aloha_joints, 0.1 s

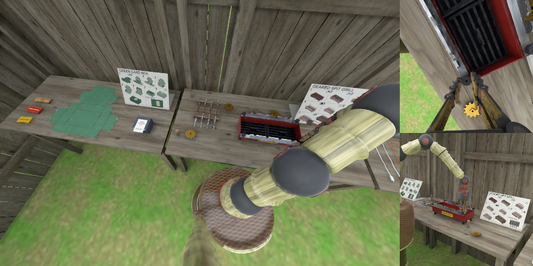R joints 68 20 33 85 0 42 67, 257 -551 133, 0 0 -100, 71 -70 0, 24. Torso joints 269. Base. Camera 37 170 923, 46 -8 -88, -18 -98 0
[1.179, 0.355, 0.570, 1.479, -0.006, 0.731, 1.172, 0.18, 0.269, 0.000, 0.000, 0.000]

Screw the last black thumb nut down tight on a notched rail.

[1.179, 0.349, 0.573, 1.485, 0.002, 0.725, 1.664, 0.00, 0.269, 0.000, 0.000, 0.000]
